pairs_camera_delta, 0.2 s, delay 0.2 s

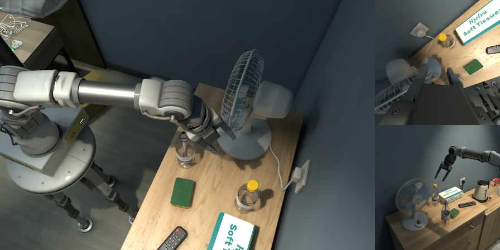R 89 46 771, 46 38 80, -78 61 15, 50. Camera 1032, -4 -49 -87

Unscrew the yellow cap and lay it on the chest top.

position x=+78 y=+73 z=+20 rotation rx=-31.7 ry=-1.5 rz=-0.5
